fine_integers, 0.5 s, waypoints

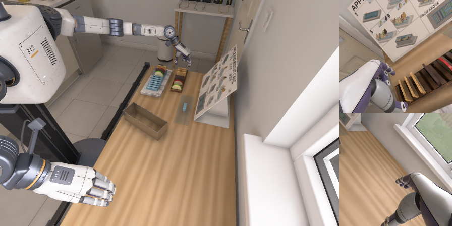R 370 -432 249, 0 0 -100, 100 0 0, 96, tips 15 -12 123, 21 106 124, 4 106 125, -13 107 122, -28 104 102. L 711 433 87, -1 0 -100, -96 27 0, 50, tips 15 -2 124, 15 -91 126, 6 -44 74, -10 -40 66, -22 -39 60. Base. Camera 562 -599 732, 5 67 -74, 100 -4 3
36959,-43226,24932,22204,22224,-28,9600,1493,-1203,12306,2112,10564,12424,394,10632,12533,-1255,10668,12163,-2814,10436,10223,71094,43251,8687,18904,-25009,-12,5037,1477,-219,12433,1463,-9136,12551,633,-4376,7390,-1006,-4000,6610,-2152,-3942,5976,0,0,0

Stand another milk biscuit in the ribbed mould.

36916,-43202,24953,22203,22223,-6,9600,1492,-1200,12307,2112,10562,12425,393,10631,12533,-1256,10666,12164,-2814,10434,10224,71221,43452,6344,18989,-24994,-5,5078,1491,-205,12419,1459,-9141,12548,634,-4377,7401,-1010,-3989,6605,-2085,-3952,5903,1,3,0
